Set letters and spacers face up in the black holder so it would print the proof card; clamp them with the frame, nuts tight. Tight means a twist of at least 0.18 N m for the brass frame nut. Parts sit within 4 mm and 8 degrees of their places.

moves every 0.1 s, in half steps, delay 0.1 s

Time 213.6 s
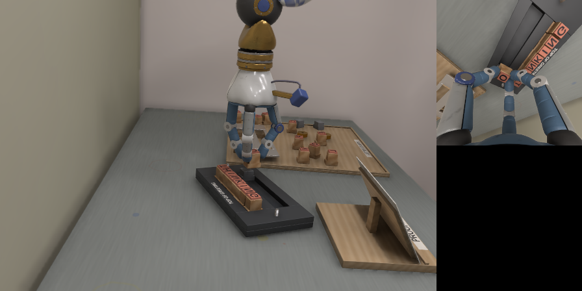C519 R516570442501600501408501462015t500473647i508505647m492505647e589475450

R500526500
R500528500
R502526501
R501520503
R499514504
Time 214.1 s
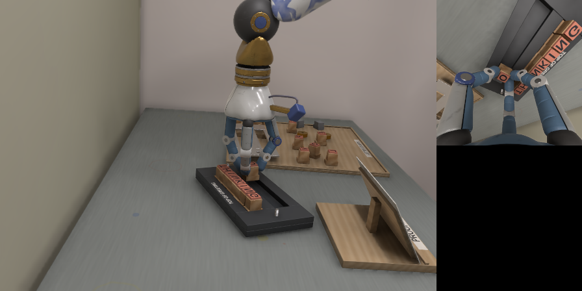C519 R516577442501600501408501461015t500473647i508505647m492505647e587478450

R499508504
R499504504
hold
R499502502
hold
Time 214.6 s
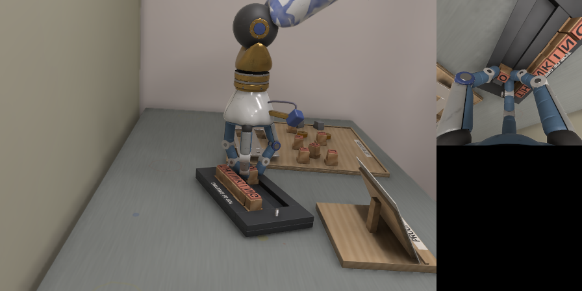C519 R515578443501600501408501461014t500473647i508505646m492504647e587479450

hold
Rt500488500i506503500m494503500
Rt500483499i508505500m492505500
Rt500483498i508505499m492505499
Rt500494499i503502500m497502500
Rt500505500i499499500m501499500
